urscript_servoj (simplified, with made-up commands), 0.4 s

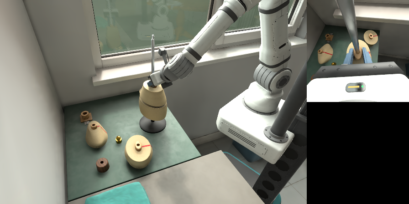R joints -67 19 118 -67 50 123, 397 393 253, 73 -7 -68, -11 -99 0, 27. Torso joints 497. Base. Camera -158 886 721, 59 -53 -61, -66 -75 0
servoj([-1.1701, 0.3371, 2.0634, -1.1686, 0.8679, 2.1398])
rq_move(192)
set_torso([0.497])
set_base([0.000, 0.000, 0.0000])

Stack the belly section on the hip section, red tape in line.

servoj([-1.1670, 0.3498, 2.0808, -1.2046, 0.8408, 2.1663])
rq_move(252)
set_base([0.000, 0.000, -0.0002])
